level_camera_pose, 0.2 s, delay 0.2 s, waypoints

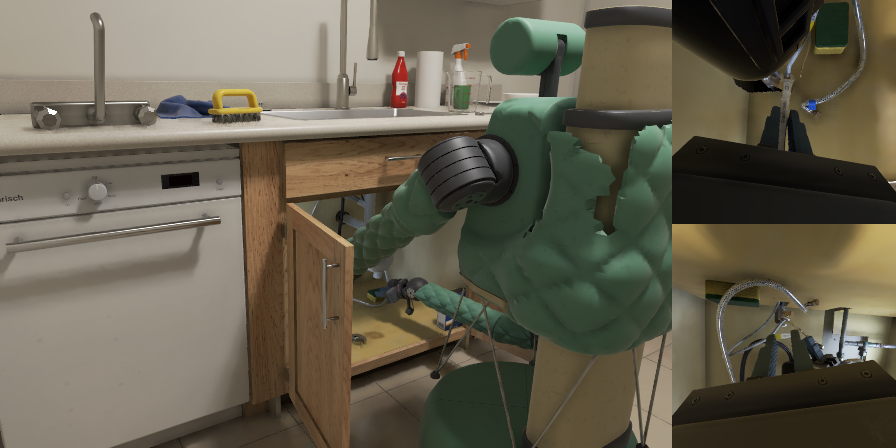R 189 813 1827, -59 38 71, -67 27 -69, 20. L -14 791 1938, 40 83 38, 36 24 -90, 12. Base. Camera 906, 0 28 96, 100 -1 0
R547703707441538571433527431020 L497698734540583538536524410012 B500500500

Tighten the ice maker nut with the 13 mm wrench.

R547703707442538572433527431020 L495696733541583537535523409000 B500500501
